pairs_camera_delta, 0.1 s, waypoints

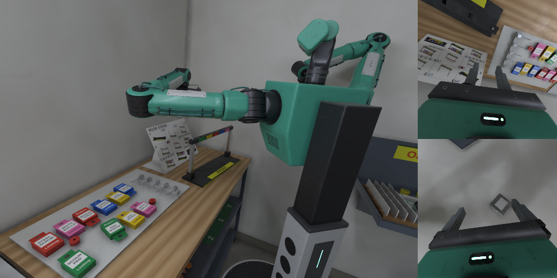R 605 -263 1139, 64 46 62, -73 62 29, 110. L -154 -132 1073, -9 94 33, -31 29 -90, 40. Base. Camera 608, 9 -95 -31

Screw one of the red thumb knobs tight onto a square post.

R: position x=+1 y=+0 z=+0 | L: position x=-33 y=-10 z=-42 rotation rx=+1.5 ry=-17.5 rz=-5.9 | base forward=+0 left=+0 turn_left=+0.0
